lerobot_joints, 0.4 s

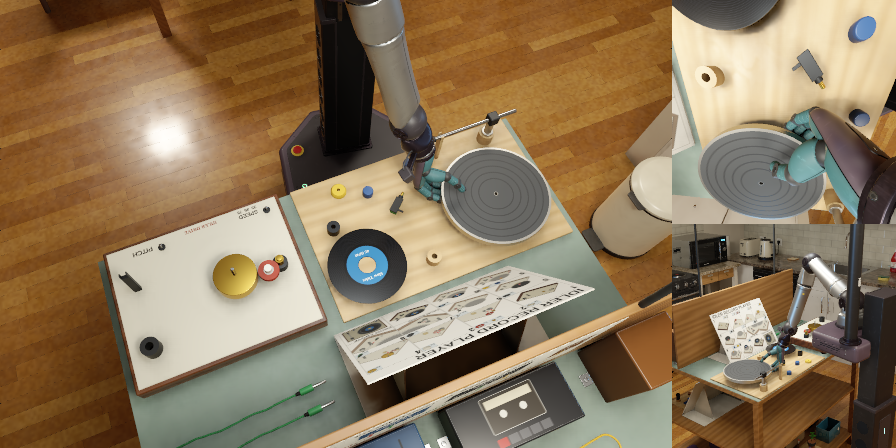R joints 15 72 18 102 119 8 -15, 522 115 52, 41 79 -45, -14 -44 -89, 38, tips 15 21 124, 21 76 125, 4 73 126, -12 74 122, -28 81 109. Torso joints 908. Base. Camera 1055 -263 1161, -42 8 -91, 20 98 0
{"j1.pos": 15.1, "j2.pos": 72.4, "j3.pos": 17.8, "j4.pos": 102.0, "j5.pos": 118.7, "j6.pos": 8.2, "j7.pos": -14.6, "grip.pos": 40, "thumb_x.pos": 15.0, "thumb_y.pos": 21.3, "thumb_z.pos": 124.4, "index_x.pos": 21.4, "index_y.pos": 75.6, "index_z.pos": 125.5, "middle_x.pos": 3.8, "middle_y.pos": 73.1, "middle_z.pos": 125.7, "ring_x.pos": -12.3, "ring_y.pos": 73.6, "ring_z.pos": 121.8, "little_x.pos": -27.7, "little_y.pos": 81.4, "little_z.pos": 109.2, "t1.pos": 908.0, "forward.pos": 0.0, "left.pos": 0.0, "turn_left.pos": 0.0}

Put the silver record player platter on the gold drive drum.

{"j1.pos": 18.5, "j2.pos": 75.8, "j3.pos": 18.6, "j4.pos": 101.5, "j5.pos": 114.9, "j6.pos": 16.8, "j7.pos": -14.9, "grip.pos": 3, "thumb_x.pos": 17.3, "thumb_y.pos": 49.1, "thumb_z.pos": 116.2, "index_x.pos": 20.1, "index_y.pos": 59.0, "index_z.pos": 122.2, "middle_x.pos": 3.8, "middle_y.pos": 64.7, "middle_z.pos": 122.8, "ring_x.pos": -12.6, "ring_y.pos": 70.7, "ring_z.pos": 120.9, "little_x.pos": -27.7, "little_y.pos": 79.3, "little_z.pos": 109.2, "t1.pos": 908.6, "forward.pos": 0.0, "left.pos": -0.2, "turn_left.pos": 0.0}
